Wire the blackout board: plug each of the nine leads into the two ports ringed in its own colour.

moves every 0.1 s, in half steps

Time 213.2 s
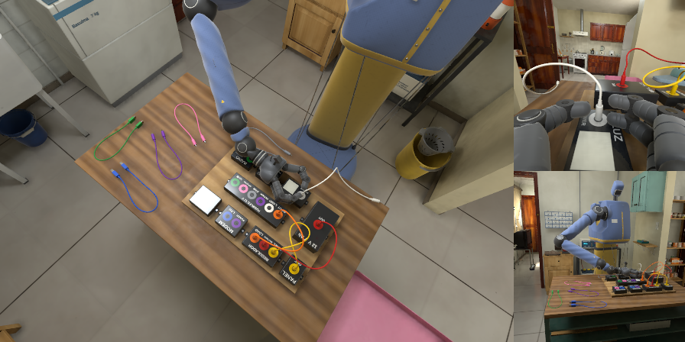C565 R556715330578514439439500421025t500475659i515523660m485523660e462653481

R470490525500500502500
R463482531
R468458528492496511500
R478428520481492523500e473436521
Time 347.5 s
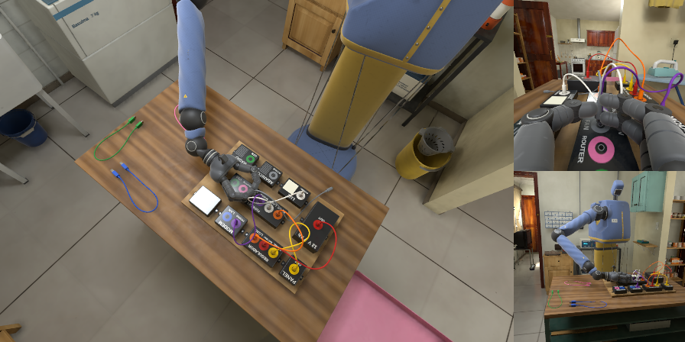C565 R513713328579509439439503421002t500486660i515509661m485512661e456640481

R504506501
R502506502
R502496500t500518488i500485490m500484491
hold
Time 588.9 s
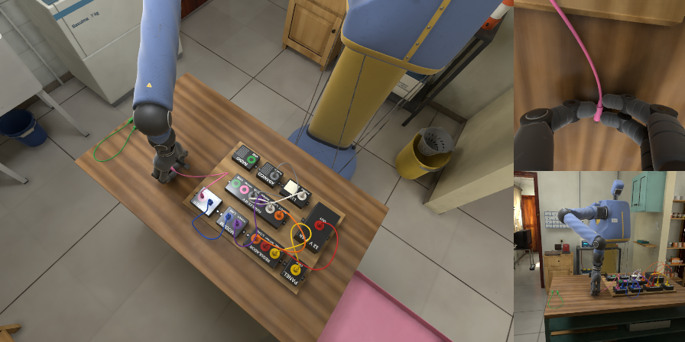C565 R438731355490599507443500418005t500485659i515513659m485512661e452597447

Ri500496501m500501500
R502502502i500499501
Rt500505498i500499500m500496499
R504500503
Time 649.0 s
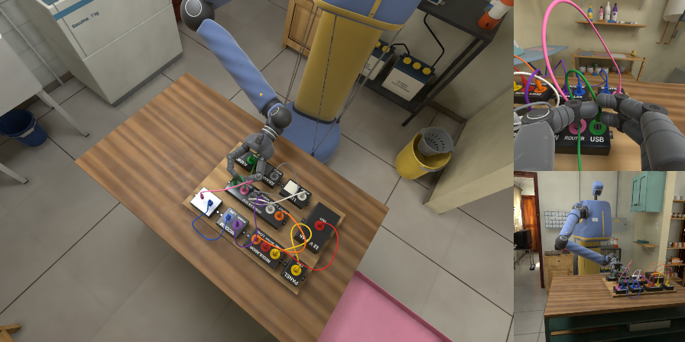C565 R497707339443531424420501560000t500487659i515504660m485512660e460654474

hold
R504496501500502500500
hold
hold
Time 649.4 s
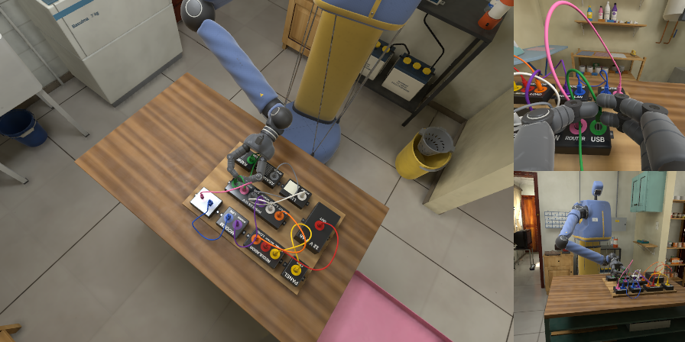C565 R497707338443531424420501561000t500487659i515504660m485512660e460654473

hold
hold
hold
hold
hold
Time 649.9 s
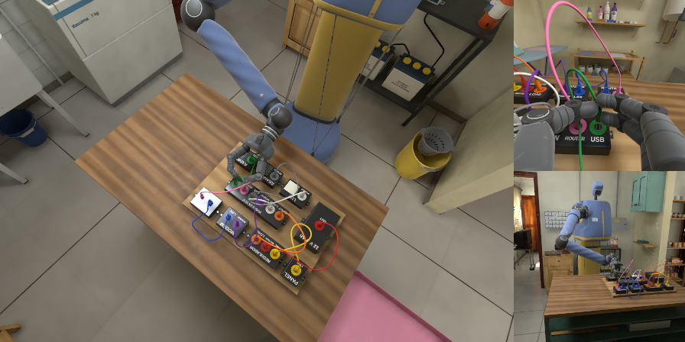C565 R497707338442531424421501561000t500487659i515504660m485512660e460654473

R504500503500498498500
R503504505503494496500
R503506507504490493500
R505506507t500516490i500488492m500486493
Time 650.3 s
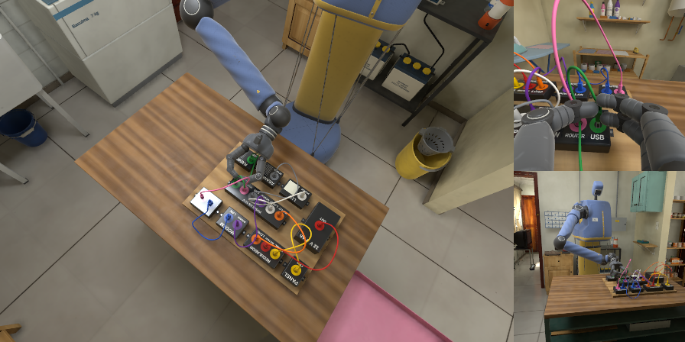C565 R497708339445533423419502559000t500487659i515504660m485512660e458657480

R501506504500496498500t500517488i500486491m500485492
R504506499t500515490i500488492m500487493
R500508498t500516490m500486493
R500508498t500517488i500486491m500485491
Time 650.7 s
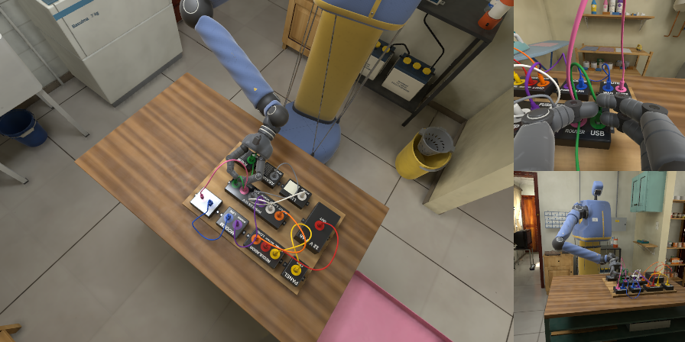C565 R497710339448536423418503557000t500487659i515504660m485512660e458658483

R498506498t500519487i500485490m500483491e498504508
R498508500e499502506
R504496503500500500500e501506506
hold
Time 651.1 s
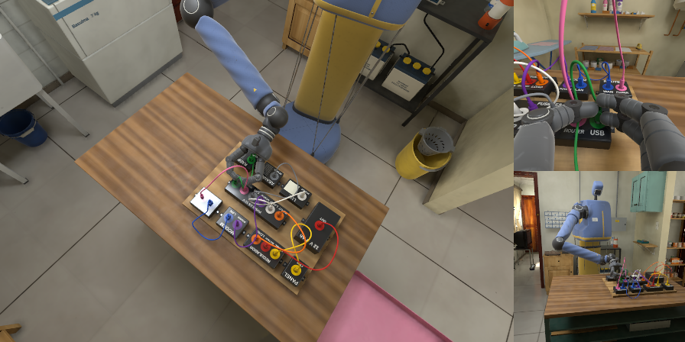C565 R497711339447536423418503557000t500487659i515504660m485512661e458659483

hold
hold
hold
hold
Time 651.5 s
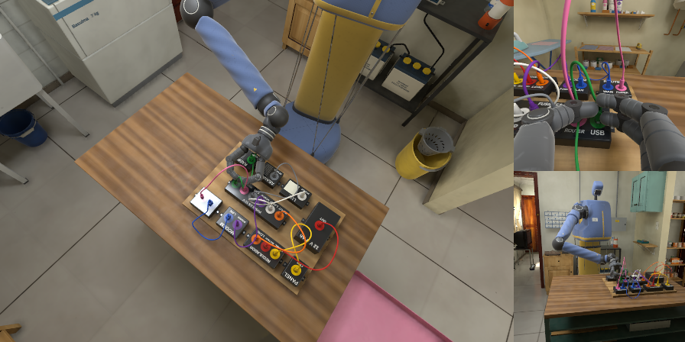C565 R497711339447536423418503557000t500487659i515504660m485512661e458659483

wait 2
R502500500
R502502500
R502504500
R502508500
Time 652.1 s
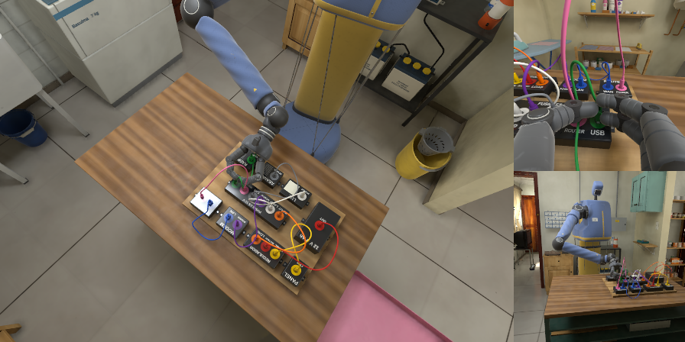C565 R497711339448536423418503557000t500487659i515504660m485512661e458659483

R504514503
R504516503
R502520502
R500520500
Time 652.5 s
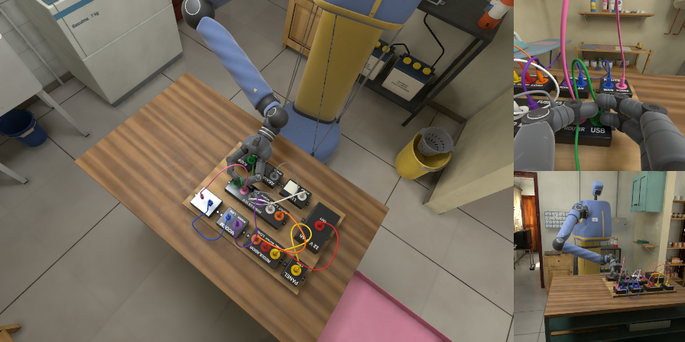C565 R497713339447536423418503557000t500487659i515504659m485512661e459660484

R500520500
hold
hold
R502498500500500500500
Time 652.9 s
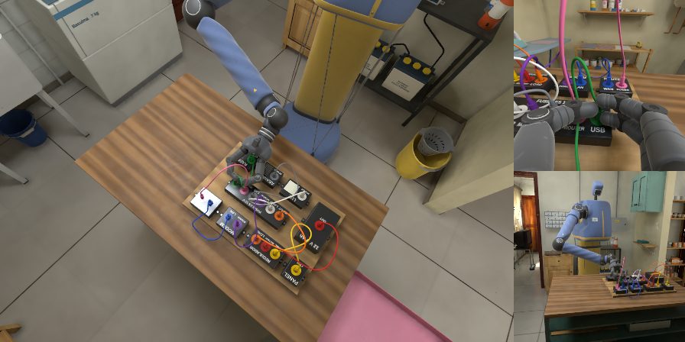C565 R497713339447537424418503558000t500487659i515504659m485512661e459661484

hold
hold
hold
hold
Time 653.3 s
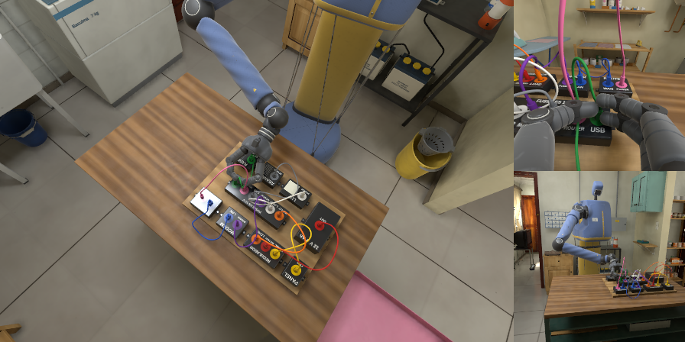C565 R497713339447538424419503558000t500487659i515504660m485512661e459661484

R504496503500500500500
hold
hold
hold
R504496503500500500500
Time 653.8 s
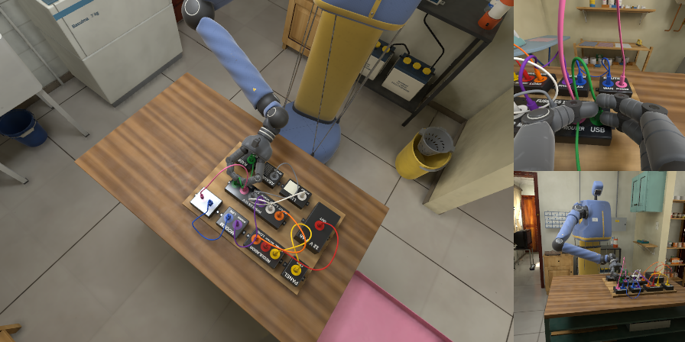C565 R497713339448539424419503558000t500487659i515504660m485512661e459661485

hold
hold
hold
R504498503498500502500
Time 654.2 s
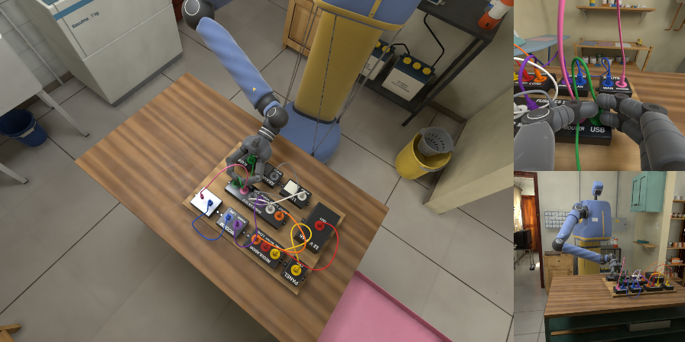C565 R497713339448540425419503558000t500487659i515504660m485512661e459662485

R504506501495498503500t500513491i500493494m500489493
R504514501493498505500t500502497i500505499m500499497
R502514502495498505500t500496499i500512500m500504499
R502514502t500495500i500513501m500505500
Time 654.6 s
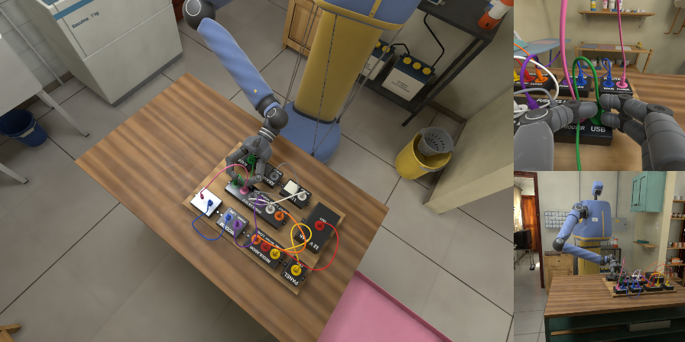C565 R497714339447537423418503557006t500484658i515511659m485514660e459661484

Rt500495500i500511501m500505500
Rt500496501i500506501m500503500
Rt500496501i500501500m500501500
Rt500496501i500499500
R502500500i500498500
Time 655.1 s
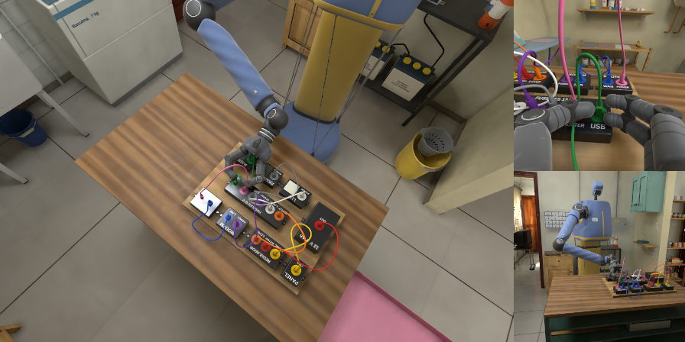C565 R497715339447538424419503558014t500481657i515518660m485517660e460662484

R502498502t500497502
R504498503
R505496505
R506492509e494492501
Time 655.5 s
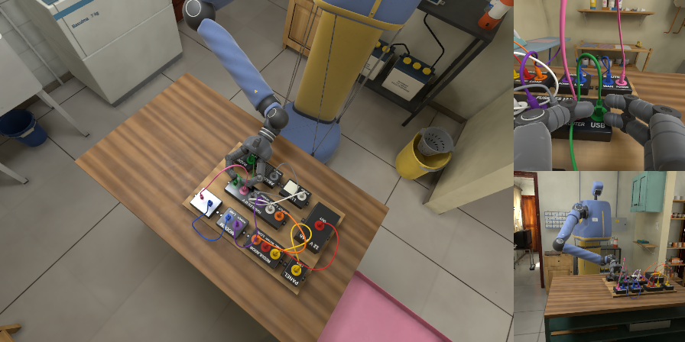C565 R498714339447537424418503558015t500480659i515517660m485517660e459662484

R507488514t500499501
R512482521t500501500
R517474528t500502499
R518462534e489478496
